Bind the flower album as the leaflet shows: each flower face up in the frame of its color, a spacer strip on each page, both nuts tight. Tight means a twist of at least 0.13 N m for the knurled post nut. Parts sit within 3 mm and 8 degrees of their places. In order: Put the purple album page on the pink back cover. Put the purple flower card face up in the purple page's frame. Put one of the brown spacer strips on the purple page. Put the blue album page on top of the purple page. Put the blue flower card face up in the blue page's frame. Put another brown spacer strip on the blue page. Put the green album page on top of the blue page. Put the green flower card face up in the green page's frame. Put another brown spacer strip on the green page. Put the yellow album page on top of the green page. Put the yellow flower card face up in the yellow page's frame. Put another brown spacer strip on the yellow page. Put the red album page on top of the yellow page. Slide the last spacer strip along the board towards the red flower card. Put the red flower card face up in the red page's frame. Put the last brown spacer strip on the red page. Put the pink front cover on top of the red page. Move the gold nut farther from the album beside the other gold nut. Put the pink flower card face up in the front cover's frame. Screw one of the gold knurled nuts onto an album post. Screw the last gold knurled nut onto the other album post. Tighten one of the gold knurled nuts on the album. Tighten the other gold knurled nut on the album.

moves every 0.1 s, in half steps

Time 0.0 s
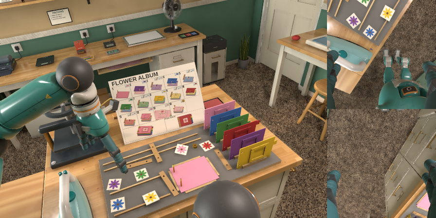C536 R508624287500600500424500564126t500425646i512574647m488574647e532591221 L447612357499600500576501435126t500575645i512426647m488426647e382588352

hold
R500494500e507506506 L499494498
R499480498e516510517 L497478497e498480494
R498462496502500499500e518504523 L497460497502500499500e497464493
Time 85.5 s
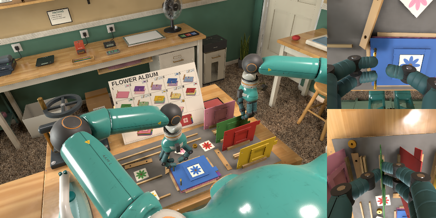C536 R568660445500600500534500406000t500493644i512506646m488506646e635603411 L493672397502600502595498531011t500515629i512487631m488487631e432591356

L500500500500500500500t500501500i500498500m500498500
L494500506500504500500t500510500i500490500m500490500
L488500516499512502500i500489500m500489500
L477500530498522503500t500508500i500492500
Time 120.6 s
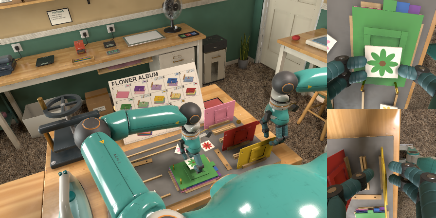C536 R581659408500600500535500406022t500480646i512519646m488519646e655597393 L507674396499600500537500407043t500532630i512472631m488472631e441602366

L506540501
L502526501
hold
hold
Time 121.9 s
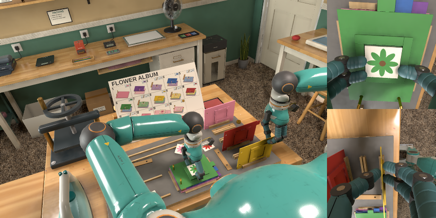C536 R581659408500600500535500406001t500492646i512510647m488509647e655597393 L508682396499600500534500406043t500532630i512472631m488472631e442607368

Rt500501499i500494499m500498499
Rt500509495i500494497m500492496
Rt500518490i500488494m500486493 Lt500496498i500504499m500504499
Rt500525485i500483491m500481490 Lt500499500i500501500m500501500
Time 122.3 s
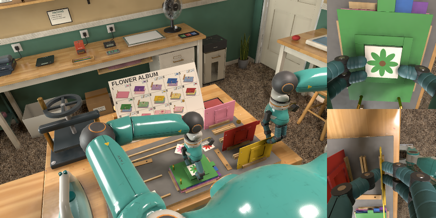C536 R581659408500600500535500406000t500492646i512507647m488507647e655597393 L508682396499600500534500406043t500532630i512472631m488472631e442607368

L500500500502500501500t500501500i500499500m500499500
Ri500483491 Lt500502500i500498500m500498500
Lt500504501i500496500m500496500
Lt500505502i500495501m500495501
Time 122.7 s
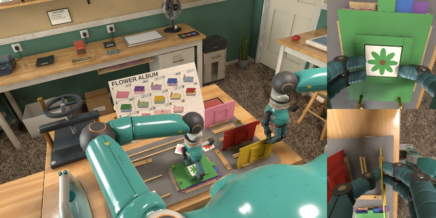C536 R581659408500600500535500406000t500494645i512507646m488507647e655597393 L508682396499600501534501406046t500533630i512470631m488470631e442607368

Lt500504503
Lt500504503i500498501
Lt500504502
L500492500t500504502
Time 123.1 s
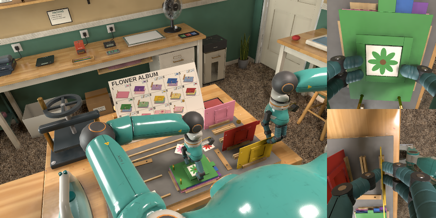C536 R581659408500600500535500406000t500494645i512507646m488507647e655597393 L508682396499600501534501406051t500535631i512467632m488467632e442606368

L500480500t500504502
L500472500t500501500i500499501m500499501
L500472500t500498499m500500501
L500482500t500497499
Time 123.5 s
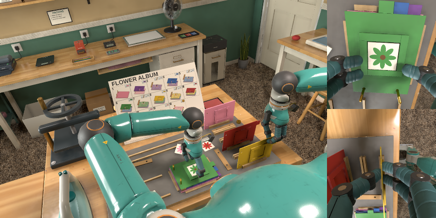C536 R581659408500600500535500406000t500494645i512507646m488507647e655597393 L508677396499600501534501406055t500538632i512466633m488466633e442604367

Lt500497499i500501500
hold
hold
L483490504498500499500t500503506i500491511m500491511
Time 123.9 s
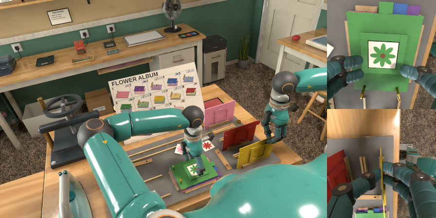C536 R581659408500600500535500406000t500494645i512507646m488507647e655597393 L508676396499600501534501406051t500535631i512467633m488467633e442603367

L463480507497502498500t500514514i500489513m500489513
L433470513497502498500m500491510e458480465
L412466517494504499500i500494505m500494505
L399474520494504499500m500496502
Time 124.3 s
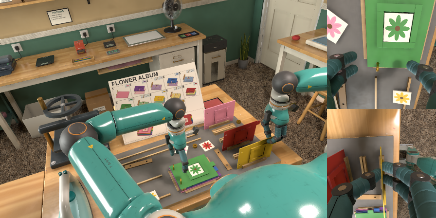C536 R581659408500600500535500406000t500494645i512507646m488507647e655597393 L493669400500600497531497405079t500549646i512454646m488454646e433600360

L393488521492504498500
L389498523491504499500i500499500
L390504522491504499500
L393516521494504499500
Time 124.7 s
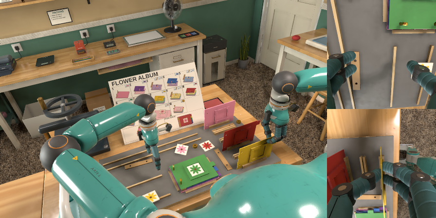C536 R581659408500600500535500406000t500494645i512507646m488507647e655597393 L469669404502600491528491405080t500549645i512452647m488452647e424602351

L401526519494504499500
L425528515496504500500e488512488
L449522511497502501500e494506494
L475512506
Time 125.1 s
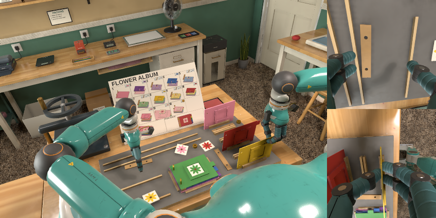C536 R581659408500600500535500406000t500494645i512507646m488507647e655597393 L455675407503599488526488404080t500549645i512452647m488452647e421605348

hold
L500500500500500500500
hold
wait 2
L503508495
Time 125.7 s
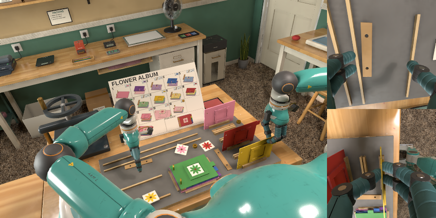C536 R581659408500600500535500406000t500494645i512507646m488507647e655597393 L454675407503599488526487404080t500549645i512452647m488452647e421605348

L505514491
L506522487500502500500
L507526485
L504524490
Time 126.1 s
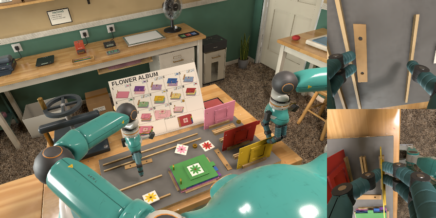C536 R581659408500600500535500406000t500494645i512507646m488507647e655597393 L456679404503599488525487404080t500549645i512452647m488452647e420607347

L502518497
L501512498
L500508500
L500504500
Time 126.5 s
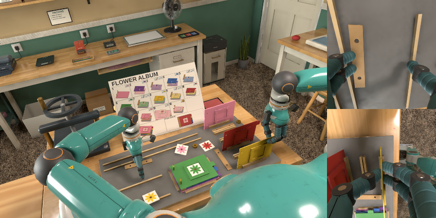C536 R581659408500600500535500406000t500494645i512507646m488507647e655597393 L456682404503599488525488404080t500549645i512452647m488452647e420608347

hold
hold
hold
Rt500522487 L499502497
L501502494
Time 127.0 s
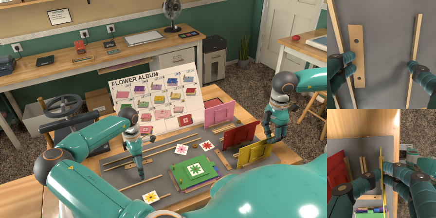C536 R581659408500600500535500406000t500494645i512507646m488507647e655597393 L456682404503599488525488404080t500549645i512452647m488452647e419608347

L503502488
L505502480
L507502474m500501500
L508502472
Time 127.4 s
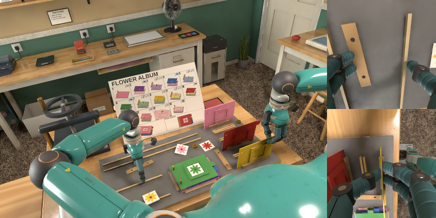C536 R581659408500600500535500406000t500494645i512507646m488507647e655597393 L457682400503599488525488404081t500549645i512451646m488452647e418608344

L507502474i500502500
L504502479
L502502485i500503500
L501502491
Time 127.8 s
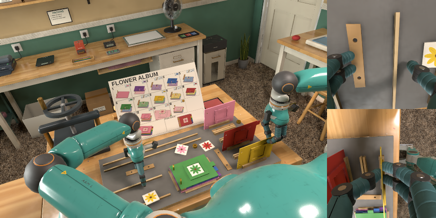C536 R581659408500600500535500406000t500494645i512507646m488507647e655597393 L458682395503599489525488404081t500549645i512451646m488451646e416607342

hold
Li500503501
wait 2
L499492502500500500500t500494497i500501500m500508496
L498486508502500501500t500489491i500501500m500512490
L494480522510500504500t500490490i500499500m500513486
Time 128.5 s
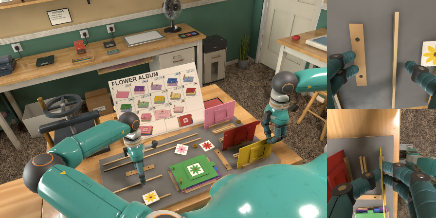C536 R581659408500600500535500406000t500494645i512507646m488507647e655597393 L458681395502599489526489404074t500545644i512452647m488456645e416606341

L490480536516500505500t500487487m500512488
L490486536516498505500t500490491m500511493
L494494529512500503500m500511498
L497498517m500506499
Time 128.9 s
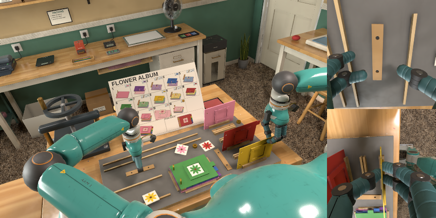C536 R581659408500600500535500406000t500494645i512507646m488507647e655597393 L456678402499600498526499404052t500530630i512451647m488472631e417605342

Lm500505500
Lt500499501
Lt500498501m500502500
Lt500496501
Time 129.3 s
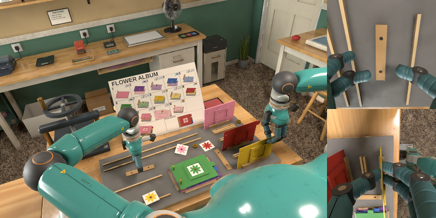C536 R581659408500600500535500406000t500494645i512507646m488507647e655597393 L456677404499600500526500403046t500528630i512451647m488478631e417605342

Lt500496500
hold
Ri500482490 L500502500t500496500
L500504500t500495499i500503500m500502499
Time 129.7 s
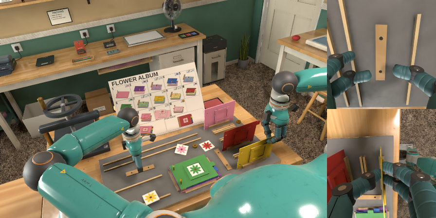C536 R581659408500600500535500406000t500494645i512507646m488507647e655597393 L456678404499600500526500403042t500524630i512451647m488478631e417605342

L500506500t500499500i500504500m500500499
L500508500i500511490
L499512502500498500500i500512488m500499500
L498518503503496499500i500512485
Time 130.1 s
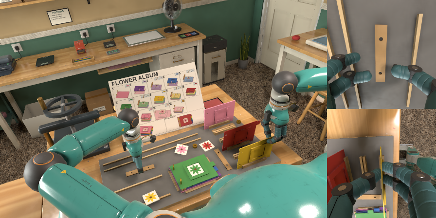C536 R581659408500600500535500406000t500494645i512507646m488507647e655597393 L456679404499600500526500403035t500523630i512463639m488479630e417606342

L498526503503496499500i500511491
L499534502501496498500i500510496
L501532503t500503499i500498500
L501526503t500499499i500498499m500502500
